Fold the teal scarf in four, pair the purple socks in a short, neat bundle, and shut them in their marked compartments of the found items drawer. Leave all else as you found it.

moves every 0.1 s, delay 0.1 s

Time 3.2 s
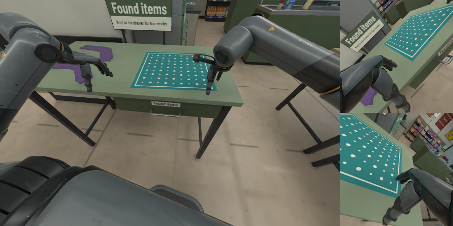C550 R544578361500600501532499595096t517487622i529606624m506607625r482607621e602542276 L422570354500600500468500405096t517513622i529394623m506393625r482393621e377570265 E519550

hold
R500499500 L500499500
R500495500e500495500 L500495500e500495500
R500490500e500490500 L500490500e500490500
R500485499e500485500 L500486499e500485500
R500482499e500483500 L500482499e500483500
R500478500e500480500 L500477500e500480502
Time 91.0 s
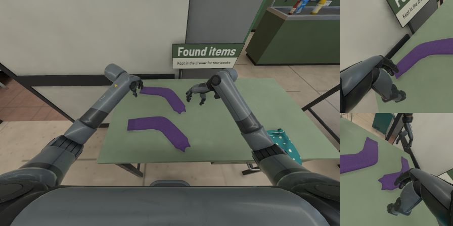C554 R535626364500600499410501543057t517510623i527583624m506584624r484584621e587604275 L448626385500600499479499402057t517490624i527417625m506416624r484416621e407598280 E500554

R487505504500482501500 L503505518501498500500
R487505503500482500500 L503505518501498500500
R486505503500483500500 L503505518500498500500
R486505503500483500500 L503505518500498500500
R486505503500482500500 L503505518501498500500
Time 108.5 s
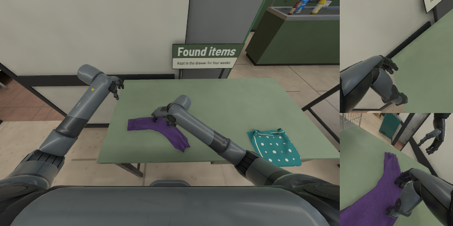C554 R486645340499600501408499539068t517504623i527588625m506588624r484589622e573612272 L421620375500600500502500400073t517498624i528408624m506408624r483409621e396598268 E500554

hold
Ri500495500r500496500
Rt500506500i500495500m500495500r500495500
Ri500495500m500495500r500495500
Rt500505500i500495500r500495500
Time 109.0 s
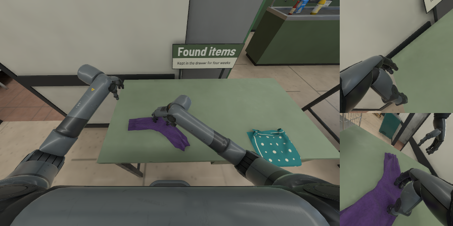C554 R486645340499600501408499539057t516510623i527583625m506583624r484583621e573612272 L421620375500600500502500400073t517498624i528408624m506408624r483409621e396598268 E500554

Rt501505500i500495500m500496500r500495500
Ri500495500m500496500r500495500
Rt500505500i500495500m500496500r500495500
Ri500495500m500496501r500495500
Rt500505501i500495500m500496501r500495500
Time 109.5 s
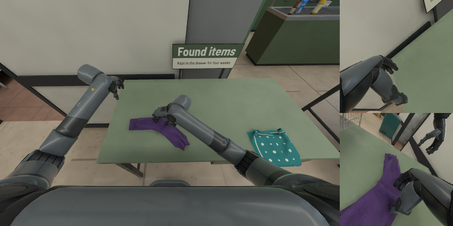C554 R486645340500600501408499539047t516514623i526578625m506577624r485575621e573612272 L421620375500600500502500400073t517498624i528408624m506408624r483409621e396598268 E500554

Ri500495500m500496500r500495500
Rt501505500i500495500m500495500r500495500
Rt500505500i500495500m500495500r500495500
Rt500506500i500495500m500496500r500495500
Rt500505500i500495500m500496500r500495500
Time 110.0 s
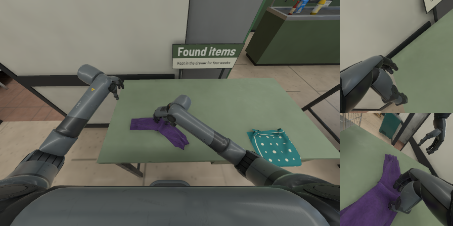C554 R486645340500600501408500539036t516518624i526571625m506571624r486567621e573612272 L421620375500600500502500400073t517498624i528408624m506408624r483409621e396598268 E500554

Rt500506500i500495500m500496500r500495500
Rt501507500i500495500m500496501r500495500
Ri500495500m500496501r500495500
Rt501507500i499495500m500495500r500495500
Rt500507500i499494500m500495500r500495500
